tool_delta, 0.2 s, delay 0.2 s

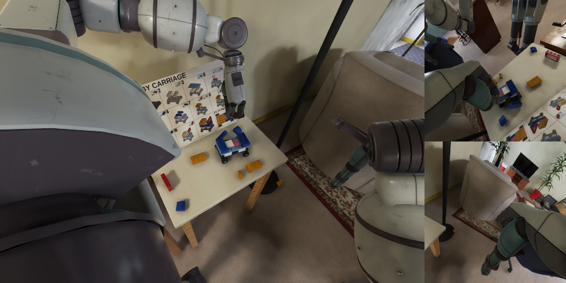R 382 458 246, 0 100 0, 85 0 52, 119, tips 21 -14 152, 30 130 154, 6 130 155. L 64 503 516, -6 99 16, -35 -17 92, 0, tips 22 -52 151, 29 -68 153, 6 -70 153. Base. Head 58 53. Camera 1458, 0 80 60, 100 0 0

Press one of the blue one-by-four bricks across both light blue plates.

R500500500i500500500m500500500 L499460571500499502500t500502503i500502502m500504501 B500500500
